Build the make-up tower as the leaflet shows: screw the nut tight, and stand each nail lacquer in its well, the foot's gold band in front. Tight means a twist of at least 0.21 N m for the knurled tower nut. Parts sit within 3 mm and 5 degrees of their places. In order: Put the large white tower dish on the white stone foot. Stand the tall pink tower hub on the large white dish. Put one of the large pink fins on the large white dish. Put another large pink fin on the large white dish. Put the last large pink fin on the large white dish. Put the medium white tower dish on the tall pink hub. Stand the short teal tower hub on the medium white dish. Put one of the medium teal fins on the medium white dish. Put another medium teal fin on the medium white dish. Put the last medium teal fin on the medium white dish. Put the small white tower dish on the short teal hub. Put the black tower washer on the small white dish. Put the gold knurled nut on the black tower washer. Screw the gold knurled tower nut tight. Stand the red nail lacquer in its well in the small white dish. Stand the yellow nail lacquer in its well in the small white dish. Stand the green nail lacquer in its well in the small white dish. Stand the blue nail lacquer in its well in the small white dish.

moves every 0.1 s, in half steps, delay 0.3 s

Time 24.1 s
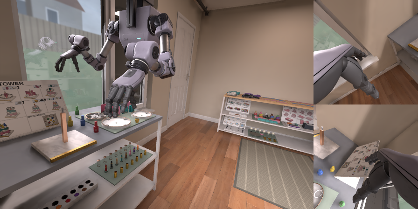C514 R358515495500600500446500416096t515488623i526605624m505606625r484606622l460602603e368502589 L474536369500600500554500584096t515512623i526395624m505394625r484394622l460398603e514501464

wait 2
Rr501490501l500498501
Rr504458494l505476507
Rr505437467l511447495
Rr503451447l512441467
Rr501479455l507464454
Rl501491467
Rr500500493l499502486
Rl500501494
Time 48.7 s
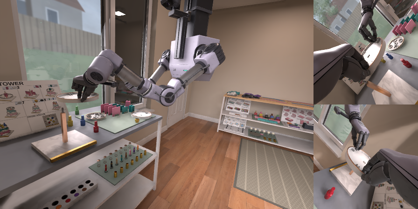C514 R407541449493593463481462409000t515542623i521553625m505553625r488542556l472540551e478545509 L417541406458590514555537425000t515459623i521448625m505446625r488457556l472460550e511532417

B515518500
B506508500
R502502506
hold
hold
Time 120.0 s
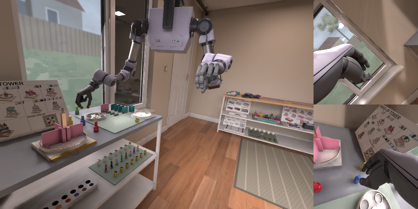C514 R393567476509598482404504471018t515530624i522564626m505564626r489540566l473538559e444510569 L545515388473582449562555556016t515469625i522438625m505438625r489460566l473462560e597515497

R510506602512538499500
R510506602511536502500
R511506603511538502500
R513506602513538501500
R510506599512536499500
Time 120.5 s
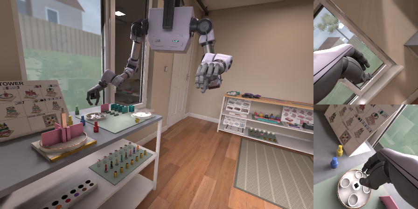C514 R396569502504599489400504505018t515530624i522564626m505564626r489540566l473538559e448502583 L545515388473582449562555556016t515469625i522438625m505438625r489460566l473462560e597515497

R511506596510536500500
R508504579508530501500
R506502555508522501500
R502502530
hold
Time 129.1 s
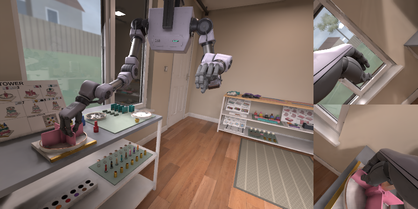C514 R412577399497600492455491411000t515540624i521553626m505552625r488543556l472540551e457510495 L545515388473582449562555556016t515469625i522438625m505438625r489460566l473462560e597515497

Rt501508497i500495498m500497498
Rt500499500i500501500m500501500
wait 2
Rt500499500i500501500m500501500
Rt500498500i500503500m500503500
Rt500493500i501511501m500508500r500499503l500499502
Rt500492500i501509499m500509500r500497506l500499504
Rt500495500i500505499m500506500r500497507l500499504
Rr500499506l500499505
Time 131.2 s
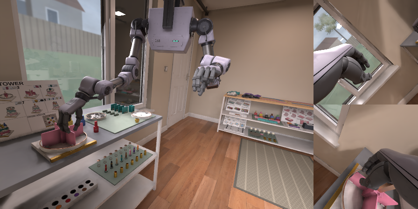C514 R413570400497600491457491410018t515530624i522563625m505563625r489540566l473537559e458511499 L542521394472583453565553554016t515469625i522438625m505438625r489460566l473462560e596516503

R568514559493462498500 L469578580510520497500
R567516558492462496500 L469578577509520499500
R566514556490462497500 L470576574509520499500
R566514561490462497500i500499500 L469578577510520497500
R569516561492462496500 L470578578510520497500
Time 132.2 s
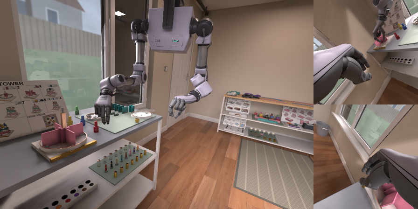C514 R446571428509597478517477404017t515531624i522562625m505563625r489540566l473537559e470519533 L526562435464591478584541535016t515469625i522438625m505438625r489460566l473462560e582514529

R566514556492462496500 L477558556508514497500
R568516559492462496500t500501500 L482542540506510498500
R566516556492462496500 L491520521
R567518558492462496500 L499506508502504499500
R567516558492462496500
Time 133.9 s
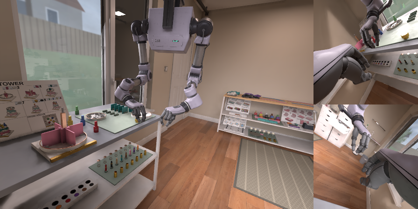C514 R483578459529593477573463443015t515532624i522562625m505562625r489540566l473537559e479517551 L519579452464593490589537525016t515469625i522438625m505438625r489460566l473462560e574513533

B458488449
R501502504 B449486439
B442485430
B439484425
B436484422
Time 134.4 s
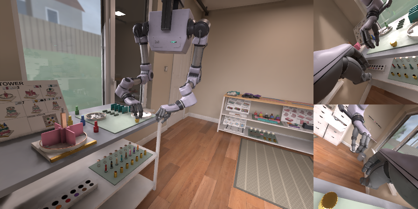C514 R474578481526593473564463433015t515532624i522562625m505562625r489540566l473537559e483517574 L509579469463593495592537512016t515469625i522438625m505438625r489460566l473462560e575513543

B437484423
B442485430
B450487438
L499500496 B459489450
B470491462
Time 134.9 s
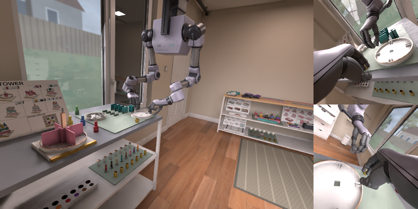C514 R468579528518593468544463418015t515532624i522562625m505562625r489540566l473537559e501517614 L499579508463593505592537488016t515469625i522438625m505438625r489460566l473462560e581513560

B482495478
hold
hold
hold
hold
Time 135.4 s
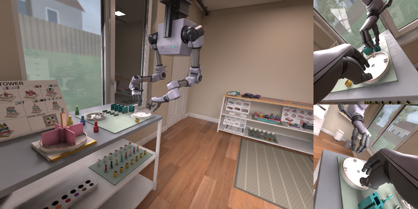C514 R470579549514593466534463414015t515532624i522562625m505562625r489540566l473537559e512517630 L498579525464593509590537477016t515469625i522438625m505438625r489460566l473462560e586513567

hold
hold
hold
R500514503 L500514503
R496528505 L496528505
R498536507 L496534505500498500500
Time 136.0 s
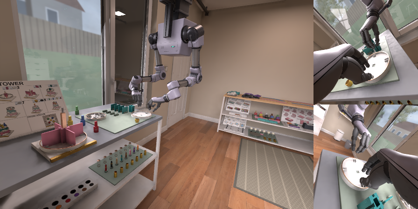C514 R470578548514593466535463414015t515532624i522562625m505562625r489540566l473537559e512517629 L498579523464593509590537477016t515469625i522438625m505438625r489460566l473462560e585513566

R496534505 L496532505
R501532504 L500530503
R498530501 L498528501
R500526500 L500526500
R500524500 L502524499
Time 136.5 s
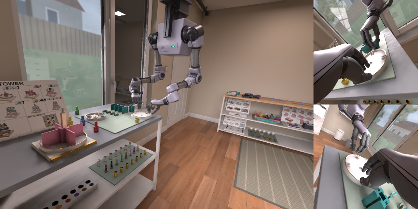C514 R469586549514593466535463414015t515532624i522562625m505562625r489540566l473537559e509517630 L497586525464593509590537478016t515469625i522438625m505438625r489460566l473462560e584514565

R501514502 L502514499
L500504500
hold
R500502500t500501500i500498500m500498500 Lt500497500i500501500m500502500
Rt500504500i500495500m500495500 L500500500t500494500i500504500m500505500
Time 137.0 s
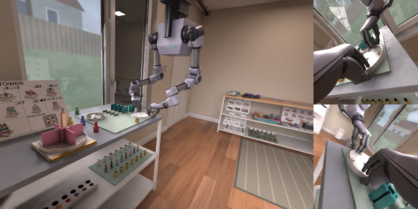C514 R469591549514593465535463414015t515532624i522562625m505562625r489540566l473538559e507518629 L497591525464593509590537478016t515469625i522438625m505438625r489460566l473462560e583515563

Ri499495500m500495500 Lt500494500i500504500m500505500
Rt500504500i499494500m500495500 Lt500494500i500505500m500506500
Rt500503500i499494500m500495500 Lt500499499i500505500m500506500
Rt500503501i499494500m500495500 Li500505500m500501499
Rt500503500i500498499m500500499 Li500505500m500500499
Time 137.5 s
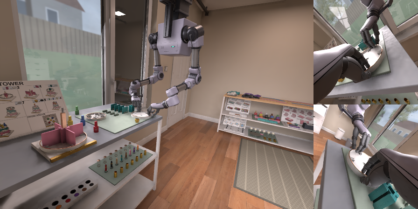C514 R469591549514593466535463414007t515536624i521558626m505557625r489540566l473538559e507518629 L497591525464593509590537478008t514465625i521441625m505443626r489460566l473462560e583515563

Rt500501500i500497499m500498499 Lt501495499i500501499m500504498
Rt501511496i499491497m500493497r500500499l500500499 Lt502487496i500505497m500508497r500500499l500500498
Rt502521491i499485495m500487494r500500497l500500497 Lt503477491i499510495m500513494r500500497
Rt504529485i498481491m500484491 Lt504471486i499514493m500516491l500500497
Rt504528486r500500497l500500498 Lt504473487i499514494r500500497
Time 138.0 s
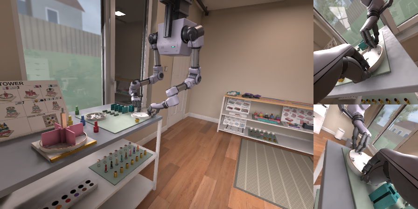C514 R469591549514593466535463414001t515539625i521554626m505555626r489540566l473537559e507518629 L497591525464593509590537478001t515462624i521446625m505446625r489460566l473462560e583515563

Rt504528486m500484491r500500497l500500498 Lr500500497l500500498
Rl500500498 Lm500516491l500500498
Rr500500497l500500498 Lr500500497l500500498
R500496500 L500496500
R500478500r500501497l500501498 L499478498r500499497l500499498
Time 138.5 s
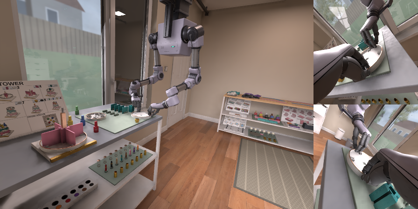C514 R469591549514593466535463414000t515541624i521552626m505554625r489540561l473538555e507518629 L497591525464593509590537478000t515459623i521447625m505447625r489460561l473462556e583515563

R496458498 L496458495
R481446484 L481448481
R464446467r500501499l500501498 L464446467500502500500t504475488r500499499l500499498
R449448453498502501500 L447448452
R445452451 L442452448500502500500
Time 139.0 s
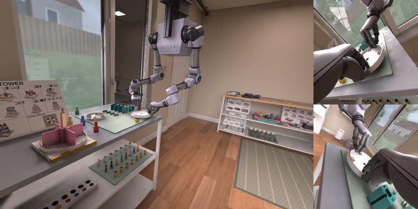C514 R469586549514593466535463414000t515541623i521553626m505554625r488541557l473538553e508518629 L496586524464593509590537478000t515459623i521447625m505447625r488459557l473461553e583514565

R446456453500502500500r500501499l500501500 L442456448500502500500
R445456451500504500500 L442456448501502502500
R444454450 L441456446501502502500
R444456450 L441456446500502500500
R442456451497504500500 L441454446500502500500
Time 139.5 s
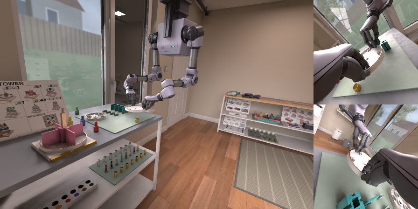C514 R456573537513593466533463413000t515541624i521552626m505553625r488543556l472540551e499519620 L483573512464593510590537476000t515459623i521447625m505447625r488458556l472460551e571518556

R444454450 L441454446500502500500
R447456452500504500500 L444456447498502501500
R444454450 L441456446498502501500
R445456451500502500500 L442456448500502500500
R445456451498504501500 L442456448500502500500
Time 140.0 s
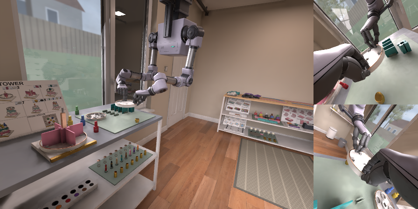C514 R441562524513593465531462413000t515541624i521552626m505553625r488543556l472540551e487518608 L468562499464593511589537474000t515459623i521447625m505447625r488458556l472460551e557519543

R445456451 L442454448500502500500
R445454451 L444454447500502500500
R445454451500502500500 L442454448500502500500
R446456453500504500500 L445458448498502501500m500517490r500499499l500499500
R455462459 L453464455498502501500
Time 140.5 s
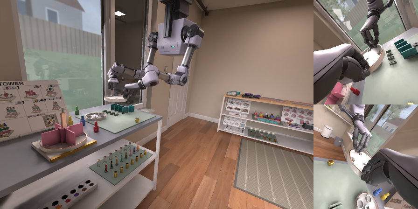C514 R427550511512593464529462412000t515541624i521552626m505553625r488543556l472540551e473514596 L453550485465593512588537472000t515459623i521447625m505447625r488458556l472460551e543515528

R464470467 L462470465
R480484483500502500500 L480484483
L494494495
hold
hold
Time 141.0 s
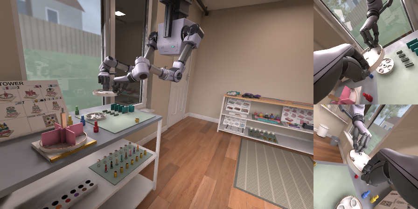C514 R415541501511593464527463411000t515541624i521552626m505553625r488543556l472540551e463507588 L441541474465593512588537470000t515459623i521447625m505447625r488457555l472459551e532509517

L499500498501500502500
hold
R500500500
R499500498
hold
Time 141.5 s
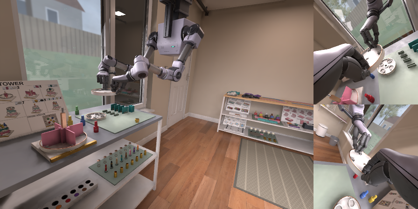C514 R415541500511593464527463411000t515541624i521552626m505553625r488543556l472540551e464507588 L441541474464593512588538470000t515459623i521447625m505447625r488457555l472459551e532509517

hold
hold
B503501501
B512502503
B524505506
L496496495 B536507510
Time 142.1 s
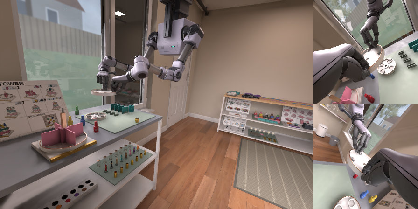C514 R415541500511593464527463411000t515541624i521552626m505553625r488543556l472540551e463507587 L441541474464593512588538470000t515459623i521447625m505447625r488457555l472459551e532509516

B547510513
B556511515
B562513516
B566514517
B566514518
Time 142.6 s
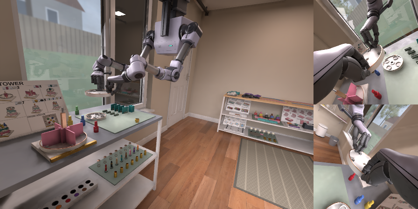C514 R408541483512593465529463412000t515541624i521552626m505553625r488543556l472540551e452507569 L435541458464593511588538472000t515459623i521447625m505447625r488457555l472459551e524509501

B566513518
B562512517
B553511514
B544509512
Li499513494m500518489 B534507509
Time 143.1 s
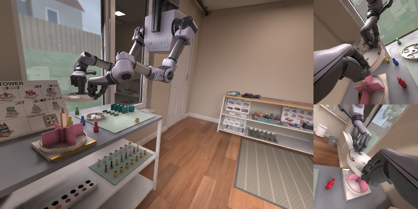C514 R395541447514593466535463414000t515541624i521552626m505553625r488543556l472540551e433507535 L423541423463593509590538478000t515459623i521447625m505447625r488457555l472459551e509509472

B522504506
hold
hold
hold
hold
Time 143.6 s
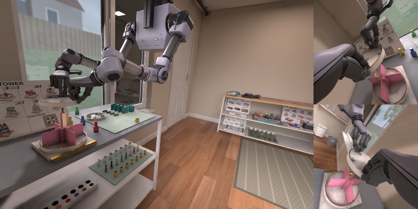C514 R389541426515593466538463415000t515541624i521552626m505553625r488543556l472540551e426507519 L418541404463593508591538481000t515459623i521447625m505447625r488457555l472459551e503509458

hold
Rt505527487
hold
hold
R500512497498500501500 L500512497
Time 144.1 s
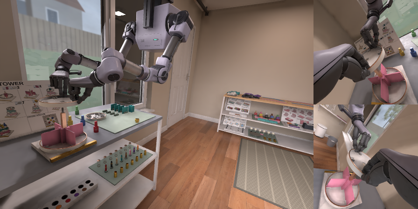C514 R389541427515593466538463415000t515541624i521552626m505553625r488543556l472540551e426507520 L418541404463593508591538481000t515459623i521447625m505447625r488457555l472459551e504509458

R502524496 L502526496498500501500
R503532498498500501500 L503534498
R502532499 L502532499500498503500
R500532500 L500530500
R500530500 L500530500
R500524500 L500526500
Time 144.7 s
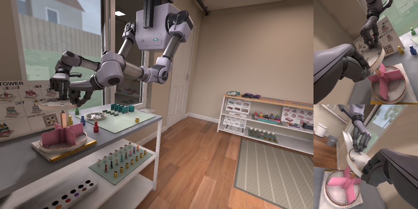C514 R389546427515593466538463416000t515541624i521552626m505553625r488543556l472540551e426507520 L418546404463593507590538481000t515459623i521447624m505447625r488457555l472459551e504509458

R500518500 L500520500
R500516500 L499516498498500501500
R500518500 L500518500
R500526500 L500526500
R499536498 L500536500
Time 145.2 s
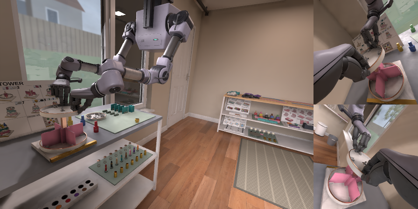C514 R389552427515593465538463416000t515541624i521552626m505553625r488543556l472540551e425507520 L418553404462592507590539481000t515459623i521447624m505447625r488457555l472459551e505509457

R500546500 L500546500
R500550500 L500550500
R501550502 L500550500
R500542500 L499544498
R500532500 L500534500
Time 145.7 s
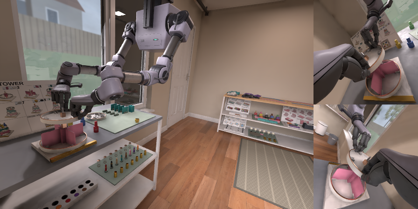C514 R389561427515593465538463416000t515541624i521552626m505553625r488543556l472540551e423506519 L418562404462592507590539481000t515459623i521447624m505447625r488457555l472459551e504508456

R500522500 L500522500
R500512500
hold
L500500500
Lt505475489i499512495m500519488
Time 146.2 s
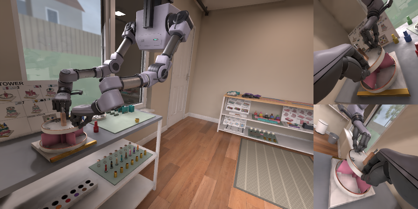C514 R389571427515593465538462416000t515541624i521552626m505553625r488543556l472540551e420503517 L418571404462592507590539481000t515459623i521447624m505447625r488457555l472459551e503506453

hold
hold
hold
R501500502
hold
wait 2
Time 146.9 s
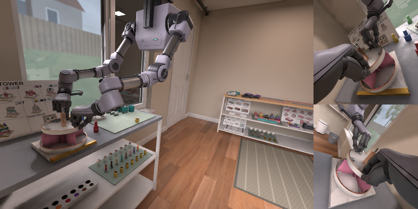C514 R389571427514593465538462416000t515541624i521552626m505553625r488543556l472540551e421504517 L418571404462592506590539481000t515459624i521447625m505447625r488457555l472459551e503506453

Rt502515494i499491496m500492496 Lt502487495i500506498m500510495
Rt500501500i500499500m500499500 Lt500499500i500501500m500501500
Rt500499500i500501500m500501500 Lt500501500i500499500m500499500
hold
Rt500500499i500500499m500501499 Lt500500499i500499499m500500499
Rt500499500i500501500 Lt500501499m500499499
Rt500495500i500505500m500505500 Lt500505500i500495500m500495499
Rt500492500i501511500m500507500r500498505l500499504 Lt501508500i501492500m500492499r500502505l500502504
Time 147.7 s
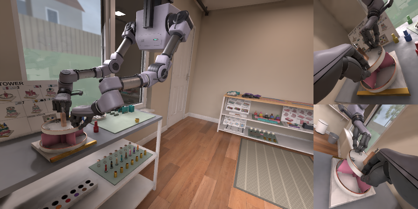C514 R389571427515593465538462416001t515538624i521555626m505556626r488543556l472540551e421504517 L418571404462592506590539481001t514461624i521445625m505445626r488457555l472459551e503506453

Ri501507499m500505500r500497506 L500500500t501506501i501494501m500494500r500501505l500501504
Rt500498501i500503500r500498507l500499505 Lt500502501m500498501r500501505l500501504
Ri500499500r500499505l500499504 Lr500501505l500501504
Rr500500504l500499504 Li500501500r500501505l500501504
Lr500501504l500501503
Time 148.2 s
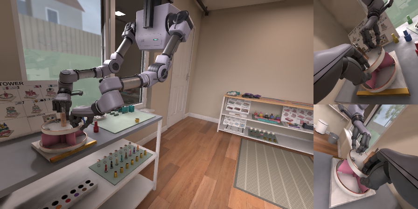C514 R390571427515593465538462416016t515531624i522563625m505562625r489540562l473539555e421504517 L418571404461592506590539481016t515469624i522437625m505438625r488458560l473461555e503506453

hold
hold
R503484508501498502500 L500476500
R510470520t500499500i500501500m500501500 L503452500
R526478550502492503500t500498500m500502500 L518430497498494501500
R541498577505488504500t500499500m500501500 L539422492497486502500
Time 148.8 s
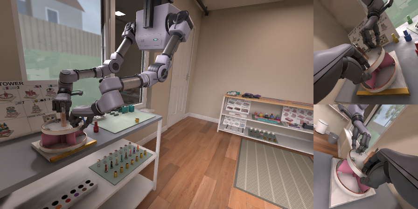C514 R389570427515593465538462416015t515532625i522562625m505562625r489540566l473538559e421504518 L418570404462592506590539481015t515468625i522438625m505438626r489460566l473462559e503507453

R549508595506486505500t500497500i500502500m500502500 L561418488494478505500
R550508600506486505500t500499500i500501500m500501500 L574422486493472508500
R550508600506484505500t500497500i500503500m500503500 L578428485493470508500
R551508597508484504500t500500499i500501500m500501500 L579428482491470509500
R551508597508484504500t500497500i500503500m500503500 L580424481491470509500
